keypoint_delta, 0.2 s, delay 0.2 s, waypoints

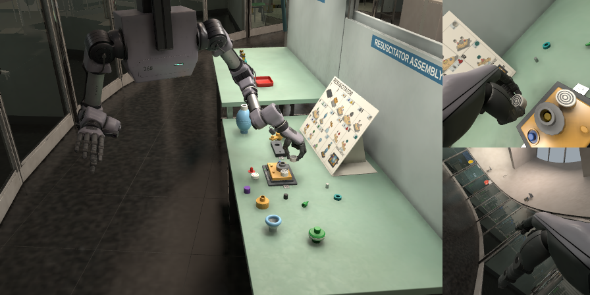R -396 575 1039, -1 65 -76, 40 -69 -60, 96, tips 15 -12 123, 26 105 124, 5 106 125, -16 106 122, -40 102 103. L 302 837 1542, 0 100 0, -98 0 20, 23, tips 14 -27 124, 22 -64 125, 5 -66 124, -12 -43 55, -28 -40 51. Base. Camera 916, -1 45 89, 100 2 0

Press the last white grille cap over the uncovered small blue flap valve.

R500500500500499500500500499t500500500 L471499512513500497486500503t507456478i498526488m500523489r500500500l500501500 B500500500
